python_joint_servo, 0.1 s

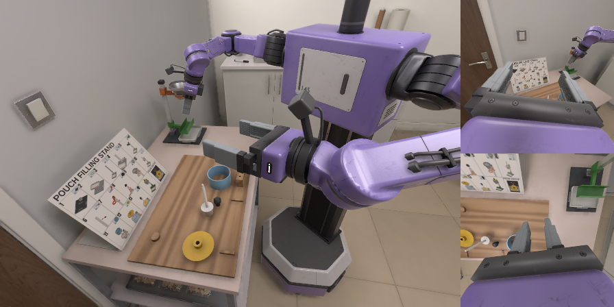R joints 106 98 77 134 33 111 34, 398 -419 313, 24 -27 -93, -58 -81 9, 30. L joints 129 54 44 107 47 -41 67, 545 80 488, 27 -96 -7, -96 -26 -14, 94. Torso joints 832. Base. Camera 733 351 710, -45 -65 -62, -79 61 -6
right.servo_j([1.843, 1.706, 1.345, 2.339, 0.571, 1.944, 0.600])
right.gripper.move(0.030)
left.servo_j([2.246, 0.948, 0.768, 1.867, 0.824, -0.718, 1.171])
left.gripper.move(0.094)
torso.move(0.832)
base.move(0.000, 0.000, 0.000)

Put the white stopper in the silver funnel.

right.servo_j([1.822, 1.512, 1.276, 2.325, 0.593, 1.831, 0.771])
left.servo_j([2.246, 0.948, 0.768, 1.867, 0.824, -0.719, 1.172])
